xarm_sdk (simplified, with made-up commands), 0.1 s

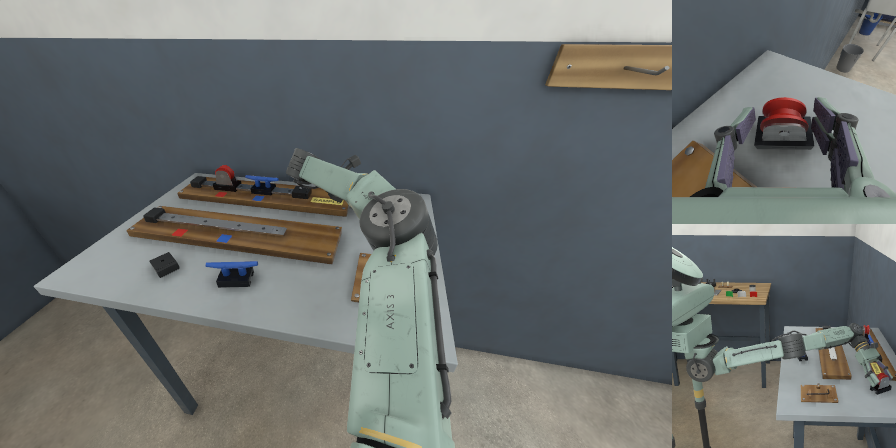R 934 195 54, 56 -62 -55, -75 -66 0, 73. Base. Camera 237 33 467, 75 31 -58, 38 -93 0
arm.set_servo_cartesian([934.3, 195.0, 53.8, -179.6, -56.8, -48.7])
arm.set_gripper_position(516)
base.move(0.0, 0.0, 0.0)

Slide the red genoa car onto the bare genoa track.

arm.set_servo_cartesian([934.3, 195.0, 53.8, -179.6, -56.7, -48.6])
arm.set_gripper_position(233)
base.move(-0.3, 0.2, 0.0)
